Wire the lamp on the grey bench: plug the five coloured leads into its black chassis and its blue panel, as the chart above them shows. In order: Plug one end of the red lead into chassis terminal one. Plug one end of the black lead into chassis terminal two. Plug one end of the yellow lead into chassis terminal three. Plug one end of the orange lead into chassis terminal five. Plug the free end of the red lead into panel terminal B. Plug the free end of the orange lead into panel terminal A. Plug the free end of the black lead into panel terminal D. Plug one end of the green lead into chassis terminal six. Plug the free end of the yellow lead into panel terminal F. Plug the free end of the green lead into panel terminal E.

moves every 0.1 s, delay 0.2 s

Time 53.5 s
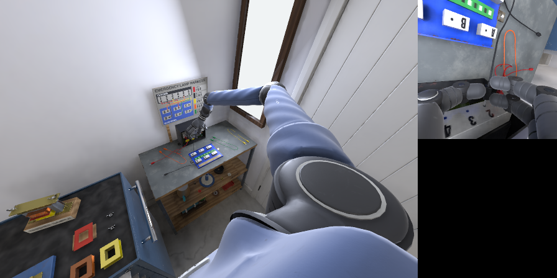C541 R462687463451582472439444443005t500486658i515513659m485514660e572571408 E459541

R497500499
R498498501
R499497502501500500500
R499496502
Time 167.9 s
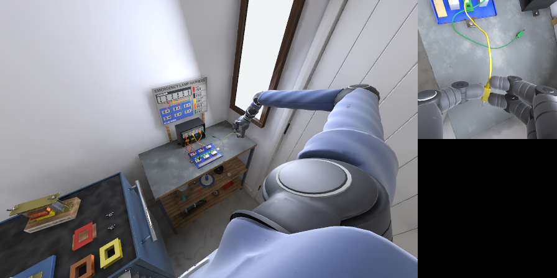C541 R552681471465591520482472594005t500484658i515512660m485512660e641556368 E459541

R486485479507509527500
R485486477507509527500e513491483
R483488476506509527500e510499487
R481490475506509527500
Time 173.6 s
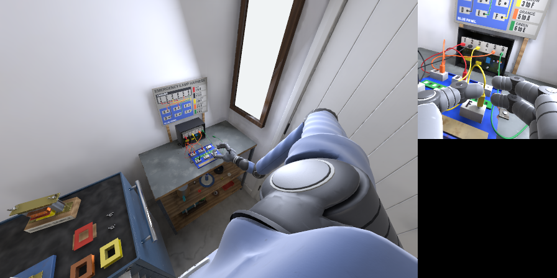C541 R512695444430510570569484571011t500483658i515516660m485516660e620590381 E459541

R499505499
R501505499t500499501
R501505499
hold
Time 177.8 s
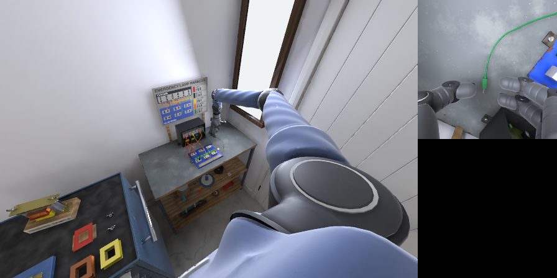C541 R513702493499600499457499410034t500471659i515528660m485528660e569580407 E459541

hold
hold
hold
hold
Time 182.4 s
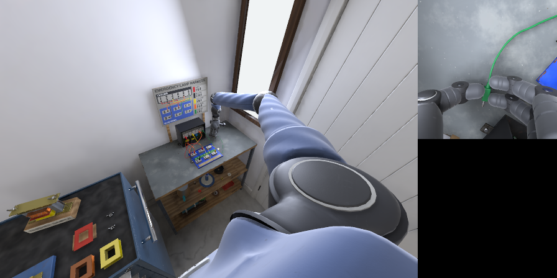C541 R512706494500600500458500409005t500484658i515512660m485512660e567582407 E459541

R500489497500501501500
R500480496501503502500
R500470492502508504500
R500464488503514508500e539488491
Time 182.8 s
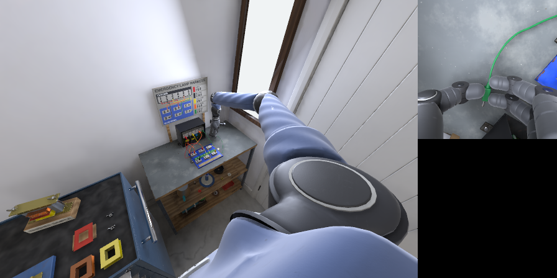C541 R512704494499600500457500410005t500485658i515512660m485512660e570580407 E459541

R500464483504521513500e555488484
R500466478505527517500
R500471475503529520500
R500475475502530522500
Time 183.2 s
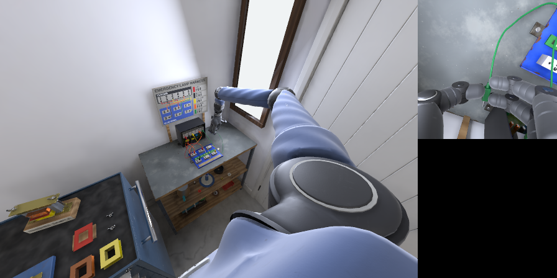C541 R512690489487599508436498423005t500485658i515512660m485512660e594574400 E459541

R499480476500530524500
R499482475498529526500
R499484474497528527500
R499486474495528528500
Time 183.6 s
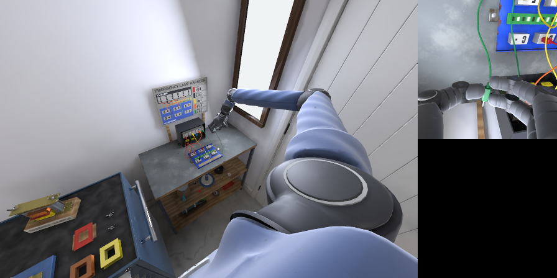C541 R510680479464591522413476458005t500485658i515512660m485512660e619570386 E459541

R499488473494526528500
R499489473493526528500
R498490472491525529500
R498492471490524530500
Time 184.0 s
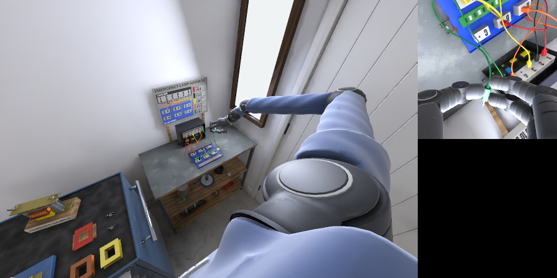C541 R509674469444575535419441497005t500485658i515512660m485512660e635563374 E459541

R498493471489524530500
R498494470488523530500
R497496470487522530500
R497498469487521530500
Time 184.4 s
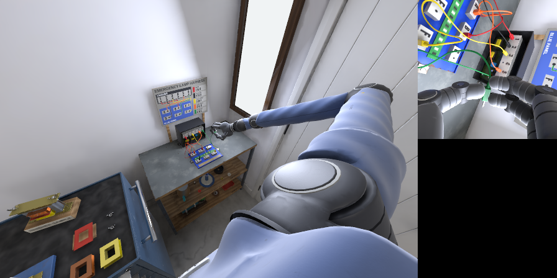C541 R507670457432556548455417534005t500485658i515512660m485512660e641558368 E459541

R497499469487521530500
R497500469487520530500
R496502469488518530500
R496504469488517530500
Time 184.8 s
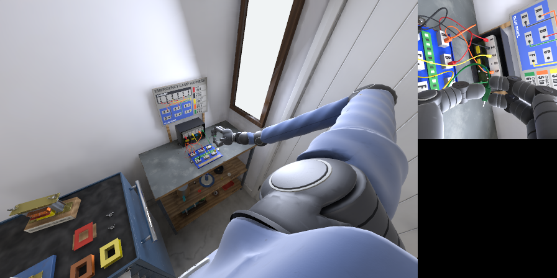C541 R506669446430538560506419558005t500485658i515512660m485512660e640561369 E459541

R496506469488516530500e480538515
R495508469489515531500
R494511471489513533500
R495518473490511532500
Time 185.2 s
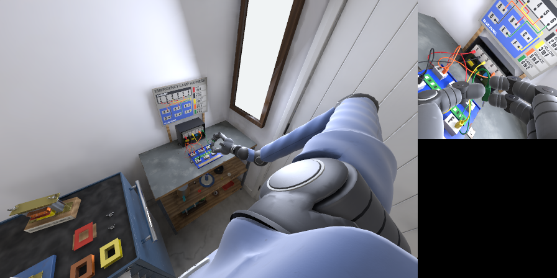C541 R504670433433521572552444565005t500485658i515512660m485512660e634575374 E459541

R493530483494508525500
R490541495497505515500
R487540506499503507500
R486532513e483535498
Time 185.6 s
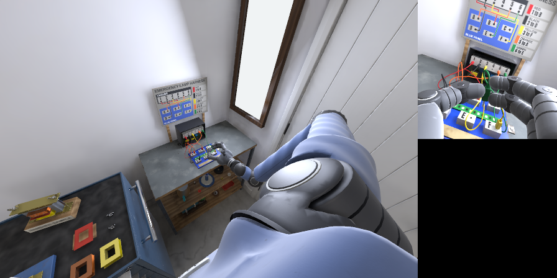C541 R502680426438506578576478562005t500485658i515512660m485512660e622598378 E459541

R488521514
R491512511
R494504506500500500500
hold
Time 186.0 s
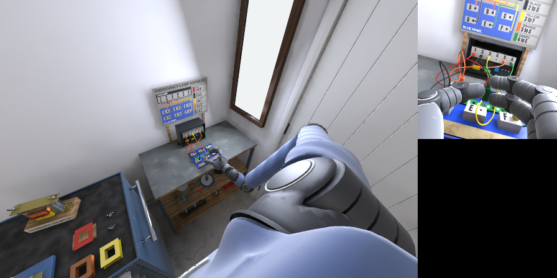C541 R496692431439503579578482560005t500485658i515512660m485512660e616608377 E459541

R500499499
hold
hold
R501501498
R501504498
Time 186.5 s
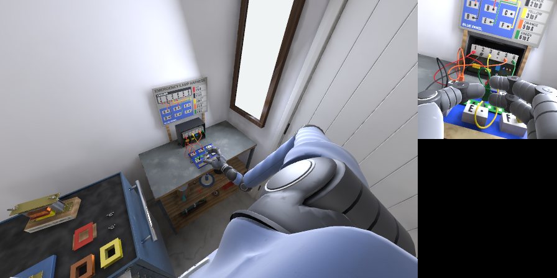C541 R495693433439504579578482560005t500485658i515512660m485512660e616609377 E459541

R500505499
R498504500
R498503501
R498502502
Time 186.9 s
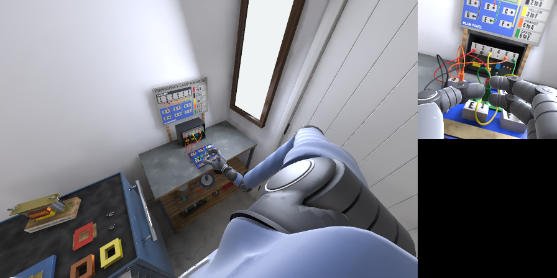C541 R496695433439504579578482560005t500485658i515512660m485512660e615611377 E459541

R499501502
R499500501
R499501499
R500501498
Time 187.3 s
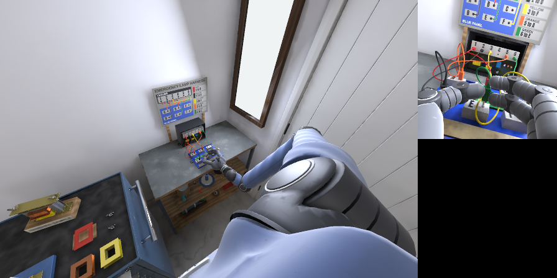C541 R495697434439503579578482560005t500485658i515512660m485512660e614612377 E459541

R501502497499500499500
R502503497498500499500
R502504496497501499500
R501504496497501499500
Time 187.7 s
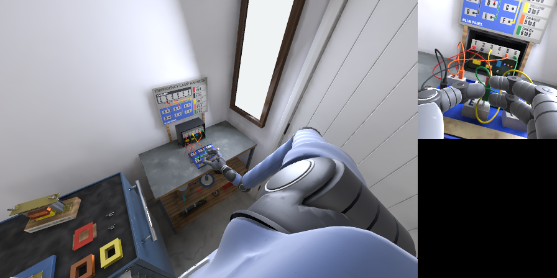C541 R495698434439505579578482560005t500485658i515512659m485512660e614612377 E459541

R501505497496500499500
R501504498497500499500
R501502498498500499500
R500501498
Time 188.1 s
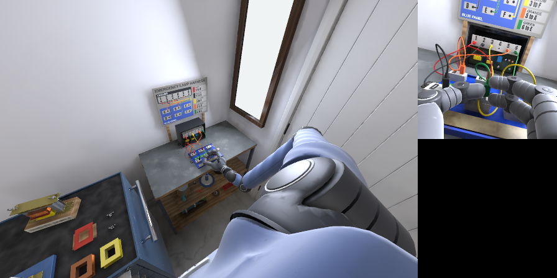C541 R496701433440509579578484561004t500485658i515512660m485512660e615611377 E459541

hold
hold
R500499498t500502499
R500497498t500501500i500499500m500499500
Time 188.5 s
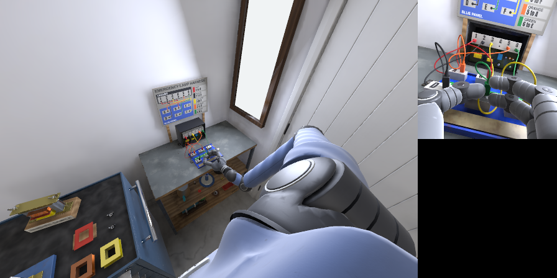C541 R496701433440511579578484561004t500485658i515512660m485512660e616610377 E459541

R500496499t500499500i500501500m500501500
R500495499t500498500i500502500m500502500
R500489498t500497500i500503500m500503500
R500483498t500498500i500503500m500504500e503489503
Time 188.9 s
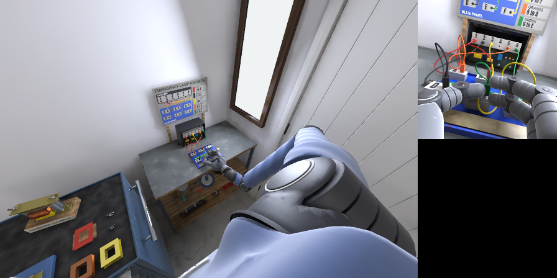C541 R496700433440511579578484561004t500485658i515512660m485512660e616609377 E459541

R500483499i500503500
R500488500
R501494501
R503497502
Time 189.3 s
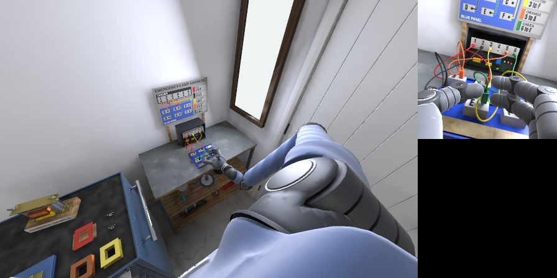C541 R496695433440511579578484561010t500483658i515515660m485516660e618605378 E459541

R503500502
R501503500
R500505499
R500505498
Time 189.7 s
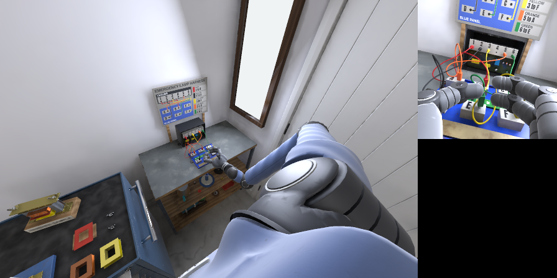C541 R497695434440511579578484561011t500483658i515516660m485516660e618605378 E459541

R500505498
R500506498
R500506499t500500501
R500505499
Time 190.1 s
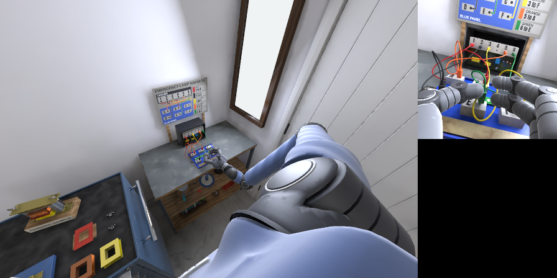C541 R497697434440510579578485561011t500483658i515516660m485516660e617607378 E459541

hold
R501503499t500499501
hold
hold
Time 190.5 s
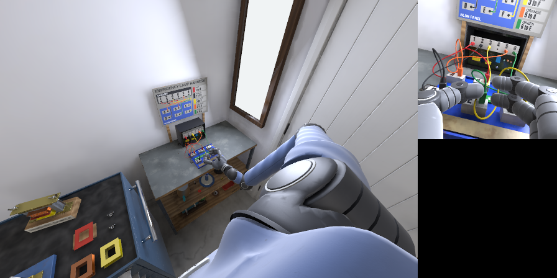C541 R496698434440510579578485561010t500483658i515516660m485516660e617607378 E459541

R500495497t500489502i500509500m500508500
R501487492t500484501i500512500m500511500
R508479483t500486501m500510500
R516473475501500499500t500495499
R519463478502500492500t500501499
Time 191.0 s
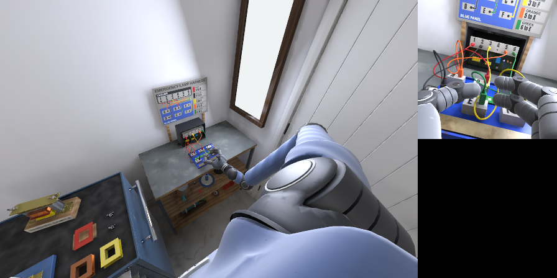C541 R497695432440511579578485561030t500472660i515524660m485524660e620604377 E459541

R518455486502500484500
R519460494503499473500t500502500
R521470497503497464500
R521476498502495461500
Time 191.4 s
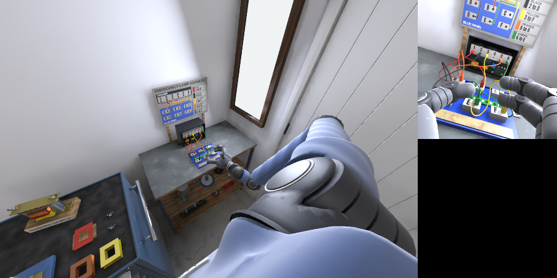C541 R505680424443520580574470560035t500470658i515528660m485527660e631585374 E459541

R522479498501494461500
R520483498500493465500
R517485498499492469500
R515486498498492472500
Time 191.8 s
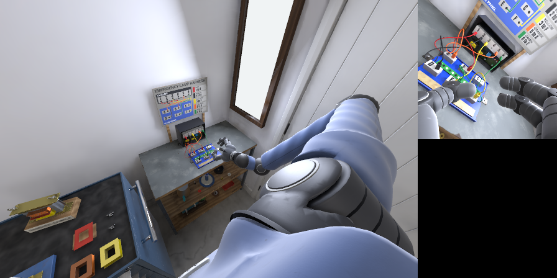C541 R514671424456545578541434562034t500471659i515528660m485527660e641562368 E459541

R514488498497492475500e510466487
R513489499497492477500e505469493
R512491498496492478500e501476497
R511491498496493479500e496484503
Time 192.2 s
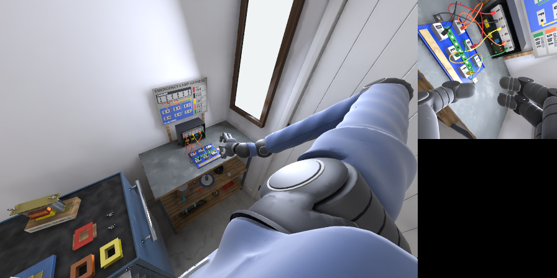C541 R521667423469561572505425566034t500471659i515528660m485527660e645548364 E459541

R511491499495492480500e495490505
R511492499495492480500e494499507
R511491499495492479500e491508511
R512492498494491478500
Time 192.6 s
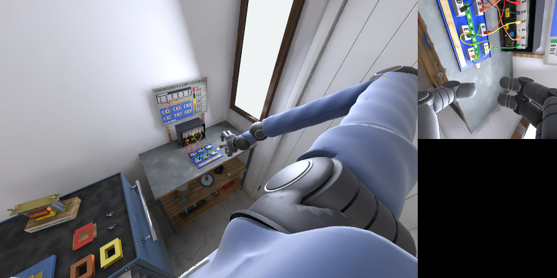C541 R527664423480572566474431567034t500471659i515528660m485527660e643543365 E459541

R511493499494492480500
R509493500495494484500
R505496499496497489500
R502498498
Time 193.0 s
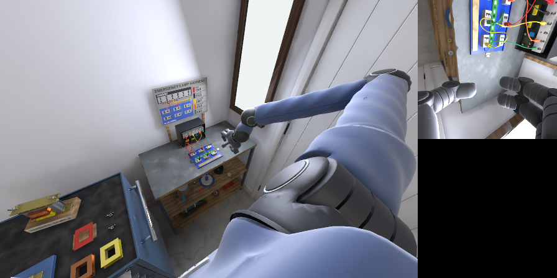C541 R532661423493580560446447565034t500471659i515528660m485527660e640550369 E459541

hold
hold
R498499498500500500500
hold
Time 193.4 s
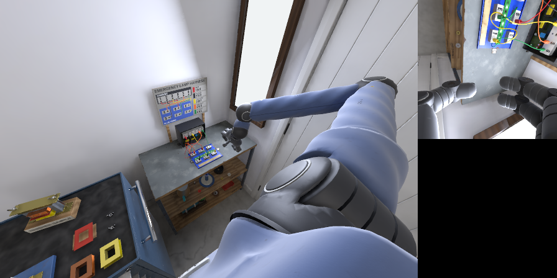C541 R534660423498582558442452566034t500471659i515528660m485527660e639554370 E459541

hold
hold
hold
hold
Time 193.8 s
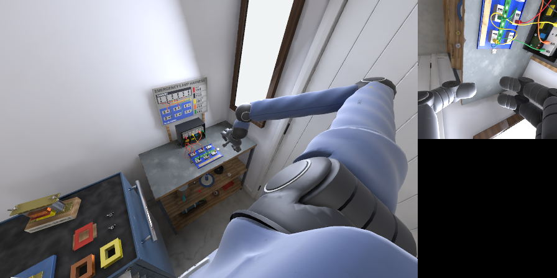C541 R534660423498582558441452565034t500471659i515528660m485527660e639554370 E459541

hold
hold
hold
hold
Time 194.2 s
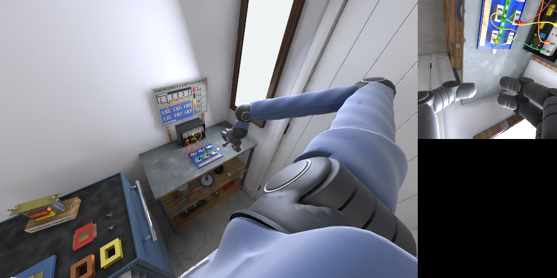C541 R534660423498582558441452565034t500471659i515528660m485527660e639554370 E459541

hold
hold
hold
hold
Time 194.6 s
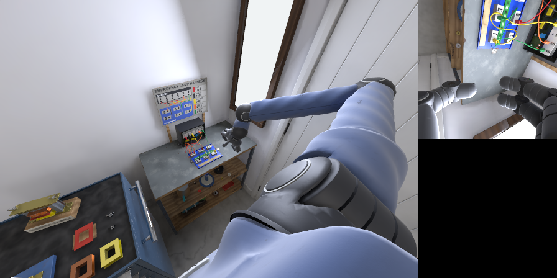C541 R534660423498582558441452565034t500471659i515528660m485527660e639554370 E459541

done
